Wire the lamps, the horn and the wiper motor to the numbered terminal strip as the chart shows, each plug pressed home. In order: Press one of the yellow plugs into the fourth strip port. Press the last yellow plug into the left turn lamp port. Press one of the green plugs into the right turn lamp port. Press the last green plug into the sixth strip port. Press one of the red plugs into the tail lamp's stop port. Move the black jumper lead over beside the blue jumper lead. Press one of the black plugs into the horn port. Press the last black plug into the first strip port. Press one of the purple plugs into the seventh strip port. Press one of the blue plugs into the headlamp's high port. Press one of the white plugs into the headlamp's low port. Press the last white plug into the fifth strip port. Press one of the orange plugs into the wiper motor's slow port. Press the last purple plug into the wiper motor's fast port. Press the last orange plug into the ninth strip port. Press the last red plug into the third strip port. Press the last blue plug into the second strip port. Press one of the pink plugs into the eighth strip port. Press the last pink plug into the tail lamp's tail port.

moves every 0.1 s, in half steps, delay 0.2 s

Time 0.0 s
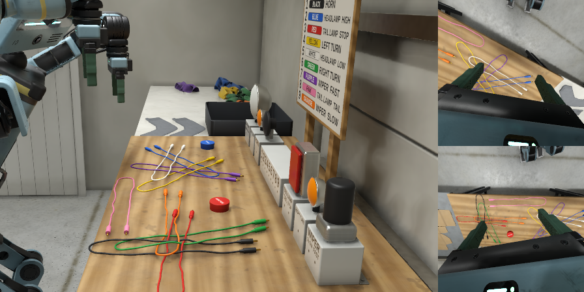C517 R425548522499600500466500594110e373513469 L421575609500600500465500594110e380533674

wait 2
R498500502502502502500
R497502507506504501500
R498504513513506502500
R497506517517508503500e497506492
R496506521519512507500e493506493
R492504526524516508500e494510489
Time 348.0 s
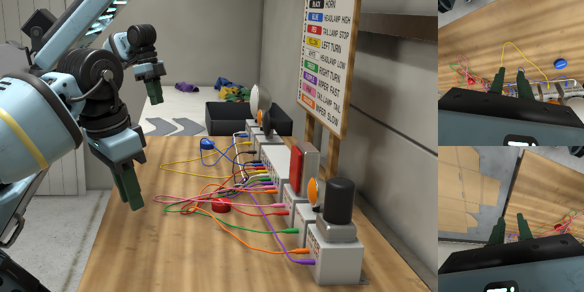C517 R469579420521597515443500582026e409566367 L452579615523597489542500591026e384566657

done
